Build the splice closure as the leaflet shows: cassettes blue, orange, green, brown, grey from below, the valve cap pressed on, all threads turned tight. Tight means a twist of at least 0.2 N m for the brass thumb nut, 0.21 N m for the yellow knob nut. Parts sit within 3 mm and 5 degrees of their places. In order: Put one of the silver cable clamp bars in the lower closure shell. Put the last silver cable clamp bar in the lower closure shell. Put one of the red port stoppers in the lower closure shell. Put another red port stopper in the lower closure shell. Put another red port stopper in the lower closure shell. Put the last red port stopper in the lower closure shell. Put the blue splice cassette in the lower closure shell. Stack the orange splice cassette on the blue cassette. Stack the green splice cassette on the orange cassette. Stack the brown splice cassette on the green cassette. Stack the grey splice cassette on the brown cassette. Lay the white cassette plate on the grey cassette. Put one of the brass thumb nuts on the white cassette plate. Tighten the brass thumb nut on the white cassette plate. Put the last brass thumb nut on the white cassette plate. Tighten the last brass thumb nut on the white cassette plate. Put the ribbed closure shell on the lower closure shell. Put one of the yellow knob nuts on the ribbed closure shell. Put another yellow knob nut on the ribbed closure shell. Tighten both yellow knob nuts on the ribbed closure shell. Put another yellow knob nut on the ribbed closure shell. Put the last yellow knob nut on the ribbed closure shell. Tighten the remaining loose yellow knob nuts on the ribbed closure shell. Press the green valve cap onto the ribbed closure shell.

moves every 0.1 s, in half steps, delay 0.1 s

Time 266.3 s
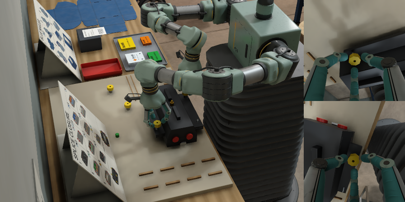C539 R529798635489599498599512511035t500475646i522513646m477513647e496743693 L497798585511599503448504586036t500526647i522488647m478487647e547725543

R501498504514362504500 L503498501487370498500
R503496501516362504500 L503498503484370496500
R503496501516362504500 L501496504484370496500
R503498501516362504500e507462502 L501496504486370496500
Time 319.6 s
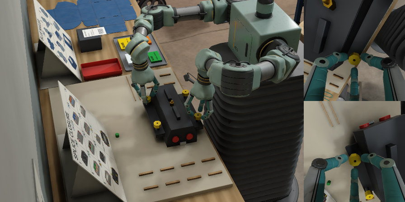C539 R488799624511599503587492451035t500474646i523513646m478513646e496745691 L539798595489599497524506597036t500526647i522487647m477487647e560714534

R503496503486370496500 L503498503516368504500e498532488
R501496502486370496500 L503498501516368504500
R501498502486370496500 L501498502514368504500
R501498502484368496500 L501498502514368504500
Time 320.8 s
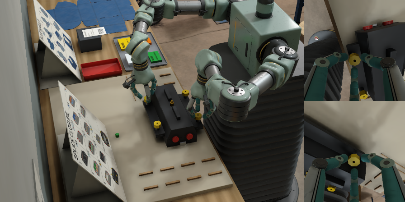C539 R488799624511599503463501593033t500476646i522512646m479512646e497733691 L539798595489599497422489439032t500523647i521488647m479488647e559733529

R505510503484370496500t500504500i496498500m504498500 L499510503514368504500t500498499i497502499m503502499e495544497
R506510505487384498500t500502499i497498499m503498499 L499512503514382504500t500494498i493504497m507504497e499540496
R503508503496458499500t500505498i493496497m508496497 L499508503505458503500t500493497i491504496m508506496
R503502503504546501500t500508496i489493494m511494494e498516501 L501504502496546499500t500492497i490504496m508507496
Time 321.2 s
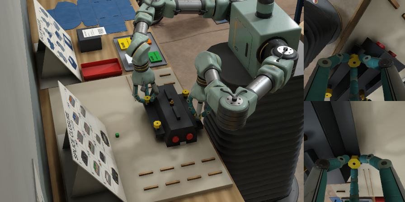C539 R488801624511599503410508542026t500479646i518511646m482510646e497732691 L538800595489599497486496401025t500520646i518490646m483488646e558741529

R503502503511608503500 L501502502486608496500i489505496m509508496
R501500504514628504500 L501502502484630496500t500492496i490507495m510507495
R501500502514632504500i489496495 L501502502484634495500t500491496i490508495m512507495
R501500502514634504500 L501502502484636496500t500490496
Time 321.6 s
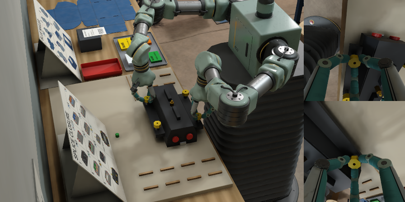C539 R488801624511599503449503586024t500480645i518509645m483511645e497734691 L538801595489599497433490426024t500520646i517490646m482490646e558737529

R503500503514634504500m508493496 L501502502484636496500e502458506
R503498503516634504500 L501502502484636496500
R503498503516632504500e499524496 L501500502484636495500
R503500503516632504500 L501500502484636495500
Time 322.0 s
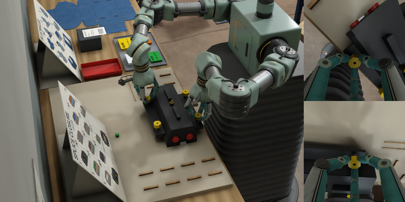C539 R488801624511599503529494595024t500481645i518509645m483511646e497736692 L538801595488599497401488500023t500520646i517490646m483490646e559730530

R503500503514632504500 L501502502484636496500
R503498503514632504500 L501502502484636496500
R503498501514632504500t500506498m509492495 L503502501484636496500e498460515
R503500501515634502500 L501500502482636497500
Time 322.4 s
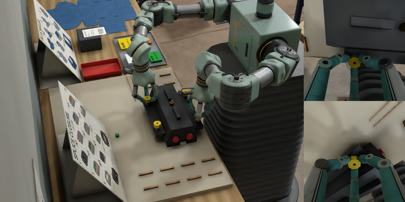C539 R488801624510599502590490543024t500481645i518509645m483511646e496740692 L538801595489599497432494573023t500519646i517490646m483490646e559724531

R503500501515634502500 L501500502484634496500
R503500501516632504500e501530496 L503502501484634496500i489509494m510507496
R503500501516632504500 L503502501484636496500
R503500501516632504500i488497495 L503502501484636496500
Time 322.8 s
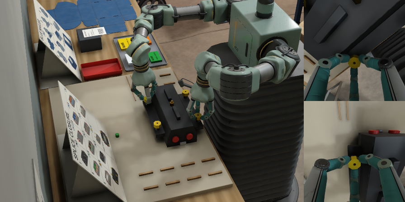C539 R488801624511599503592491463024t500481645i518509645m483510645e496744692 L538801596489599497507503600023t500519646i517489647m483489646e559717534

R503500501514632504500 L503500501484636496500e498462520
R501500502514632504500 L500500500484636496500
R501500502514634504500 L502500499482636497500
R501500502515634502500e505536488 L502502499482634497500m510508494
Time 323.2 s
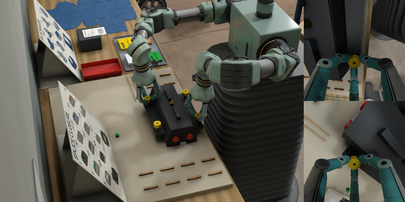C539 R488801624510599502536499407024t500480645i518509646m483510645e496749692 L538801596489599498578510561023t500519646i517490647m483489646e560710537

R501500502515632502500 L500502500482634497500e496478516
R501500502513624502500m507493496 L500502500484626496500e499490509
R501500502509588503500 L500502500489590497500
hold
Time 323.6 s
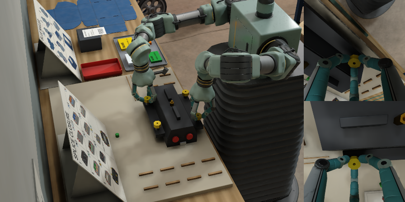C539 R488801624511599502459507409024t500480646i518509645m483510645e497755690 L538801596489599497599511487023t500519646i517490646m483489646e559706539

R501500504502512499500
hold
hold
Rt500504499i494499498m504496499 Lt500496498i495505497m506504497
Rt500499500i500499500m501500500 Lt500499500i499500500m500500501
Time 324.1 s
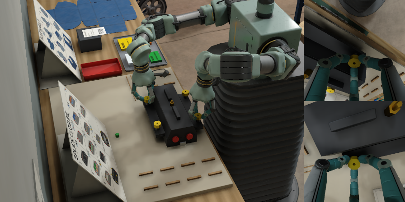C539 R489801624511599503449508414025t500479646i518509646m482510645e497757690 L538801596489599497597510476025t500520646i517489646m482489647e559706540

Rt500498500i501501500m499501500 Lt500501500i501499500m499499500
Rt500497500i502501500m498501500 Lt500502500i502499500m497499500
L503500501500502500500t500503500i503498500m496498500
L503498501t500503500i503499500m497498500
R503496501m500499500
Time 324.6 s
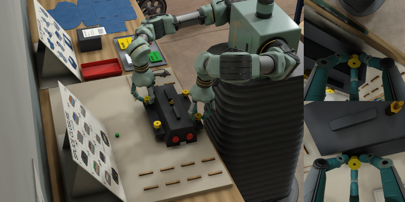C539 R488802624511599503449508414029t500477646i520510646m481511645e497757690 L538801595489599497596510475030t500523646i520488646m479488647e559706540

Lt500502500m499500500
Rm501500500 Li501500500
Lt500501500i501500500
R501494502498476501500 L501494504503476501500t500501500m499500500
R501486502493432498500 L503486503507432502500
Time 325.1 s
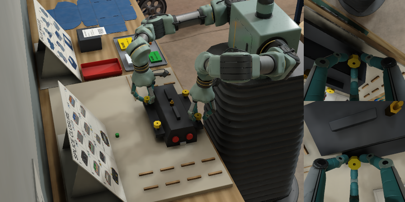C539 R488801624511599503450508414029t500476646i520510646m481511645e497757690 L538801595489599497596510476034t500525646i522487647m478487647e560706540

R499482503489392497500 L505482503511394503500i501500500
R498482501484372496500t500499500i501501500m499501500 L505484503514374504500
R500488500484368496500 L505488503514368504500
R501492502484368496500t500499500i502502501m498501501 L503494503514368506500
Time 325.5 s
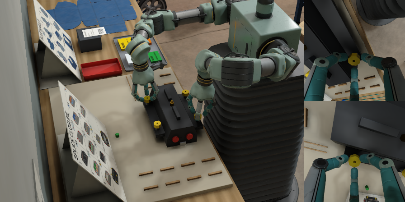C539 R488799624511599503521500402031t500476646i521511646m481511645e496749691 L539799595489599497587511547036t500526646i523487647m478487647e560710536

R501496504486368496500t500499500m498501501 L501496504514368506500
R501496504486368496500m498501502 L501498502516368505500e498532488
R503498503486368496500i501501500m498501501 L501498502516368504500
R503496501484368496500t500499500 L503498501516368504500
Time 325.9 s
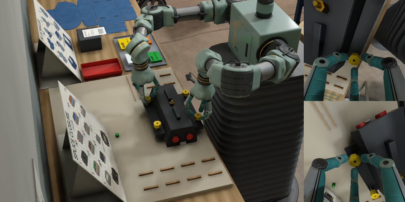C539 R488799624511599503580493441034t500475646i522512646m479512646e496745691 L539799595489599497534507594036t500526646i523487647m478487647e560714534

R503498503484368496500e500484500 L503498503514368504500
R501496502484368496500 L503498503514368504500
R501498504486366496500 L501498504514368504500
R501498502486366496500 L501498502514368506500
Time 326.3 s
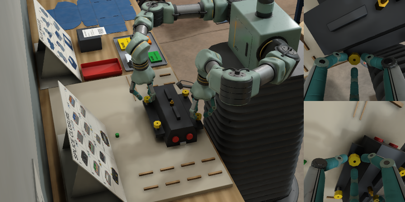C539 R488799624511599503598489519036t500474646i522513646m478513647e496741692 L539799596489599497455498589036t500526646i523487647m478487647e560720532

R503498501486368496500 L501498502514368506500
R503498501484368496500 L503496501514368506500e500532492
R503496503484368496500 L503498503516368504500
R501496504484368496500 L501498504516368504500
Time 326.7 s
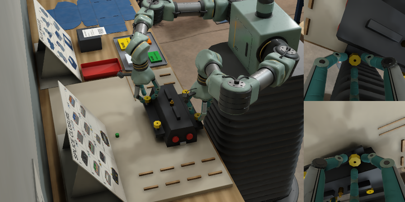C539 R488799624511599503542493590036t500474646i522513646m478513647e497736691 L539798595488599497402489517036t500526646i523487647m478487647e559728530

R501496504484368496500 L501498504516368504500
R501498502484366496500 L501498502514368504500
R503502503486366496500t500504500i496498500m504498500e501496496 L501502502514368504500t500496500i496502500m505503500e497538497
R505506503486368496500 L501506502514368504500
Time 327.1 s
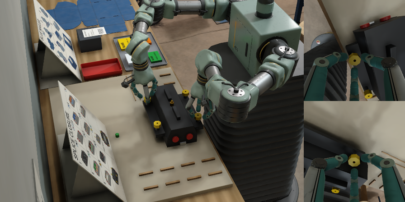C539 R488799624511599503462501593034t500475646i522512646m478512647e497733691 L539799595489599497421489439034t500525646i522487647m478487647e559735529

R505510503486368496500m504498500 L499510503514366504500t500496500i496502500m505503500
R503512503484368496500t500504500i496498500m503498500 L499512503514366504500t500499500i498501499m502501499
R503508503489416497500t500501500i498499499m503498499 L501510502509416503500t500497499i495503498m506503497
R503504503500504500500t500504498i494496497m507496496 L501504502500504500500t500493497i491505495m510506494
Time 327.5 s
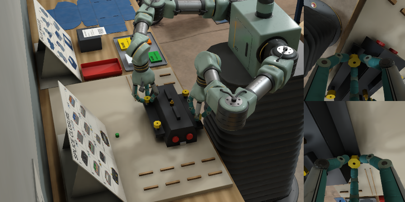C539 R488801624511599503411508546027t500479646i518511647m481511647e497732691 L538801595489599497481495402027t500522646i519489646m482489647e558741529

R503502503509582501500t500508496i490494495m512494494 L500500500491584499500t500491496i488506494m512508493e506470498
R503500503514622504500 L500500500486622496500i490506495m511508495
R503498501514632504500i489496495m510493495 L500498500484632496500t500493497m511507495
R503498501514634504500m509493495 L501498502484632496500i491507495
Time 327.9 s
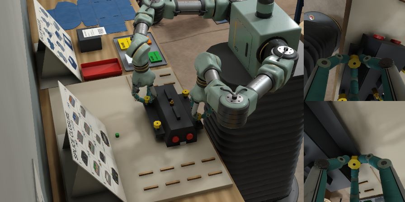C539 R488801624511599503448503586024t500480645i518509646m484511646e497734691 L538801595489599497432490427024t500520645i517489645m483490645e558737529

R501498502514634504500e497522499 L501498502484634496500m511506495
R503498501516634504500m509492495 L501498502484634496500
R503498501516634504500 L500498500484634496500
R503498503516634504500 L500498500484634496500
